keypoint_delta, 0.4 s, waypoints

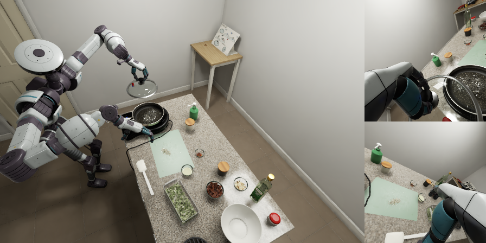R -263 923 706, 1 99 -11, 100 -2 -4, 119, tips 21 -29 143, 30 148 140, 6 150 140. L -324 889 1295, 1 100 0, -100 1 -3, 32, tips 21 -30 153, 33 -83 155, 9 -82 155. Base. Camera 2128, 1 73 68, 100 -1 0

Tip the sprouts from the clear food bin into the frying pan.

R563537443514497449512490494t500499500i500495505m500495505 L459503597515500498484501507t503469490i497519494m500512495 B500500500
